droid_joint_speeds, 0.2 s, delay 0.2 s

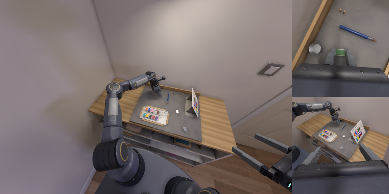R joints 16 -31 -18 126 36 69 84, 291 -250 347, 59 64 -50, 73 -68 0, 110. L joints 31 74 61 57 120 -63 -45, 677 184 48, 22 -40 -89, -88 -48 0, 29. Torso joints 504. Base. Camera 43 34 715, 59 28 -75, 43 -90 0

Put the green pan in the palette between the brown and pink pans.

[0.00, 0.01, 0.00, 0.00, 0.00, 0.00, 0.00, 0.00, 0.31, -0.30, 0.11, 0.76, 0.06, 0.05, 0.11, 0.78, 0.000, 0.000, 0.000, 0.00]
